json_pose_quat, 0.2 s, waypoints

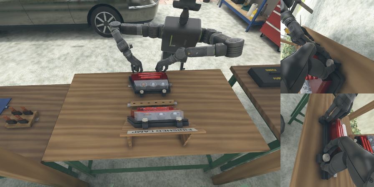R 408 -297 48, 25 1 -97, 16 99 6, 32, tips 15 24 124, 24 71 125, 6 71 125, -10 40 66, -21 39 60. L 370 -109 47, 23 -9 -97, 15 99 -5, 13, tips 27 -33 123, 24 -65 125, 6 -57 124, -10 -43 56, -22 -42 51. Base. Camera 1199 -88 783, -62 -14 -77, -21 98 -1
{"right": {"position": [0.408, -0.297, 0.048], "rotation": [0.127, 0.082, 0.988, 0.017], "gripper": 0.032, "thumb": [0.015, 0.024, 0.124], "index": [0.024, 0.071, 0.125], "middle": [0.006, 0.071, 0.125], "ring": [-0.010, 0.040, 0.066], "little": [-0.021, 0.039, 0.060]}, "left": {"position": [0.370, -0.109, 0.047], "rotation": [0.120, 0.073, 0.989, -0.034], "gripper": 0.013, "thumb": [0.027, -0.033, 0.123], "index": [0.024, -0.065, 0.125], "middle": [0.006, -0.057, 0.124], "ring": [-0.010, -0.043, 0.056], "little": [-0.022, -0.042, 0.051]}, "base": [0.000, 0.000, 0.000]}

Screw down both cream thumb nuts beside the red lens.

{"right": {"position": [0.407, -0.297, 0.049], "gripper": 0.033, "ring": [-0.010, 0.040, 0.065]}, "left": {"position": [0.366, -0.109, 0.046], "rotation": [0.119, 0.078, 0.989, -0.034], "gripper": 0.015, "thumb": [0.026, -0.033, 0.123], "index": [0.024, -0.067, 0.125], "middle": [0.006, -0.059, 0.124], "ring": [-0.010, -0.042, 0.056], "little": [-0.021, -0.041, 0.051]}}
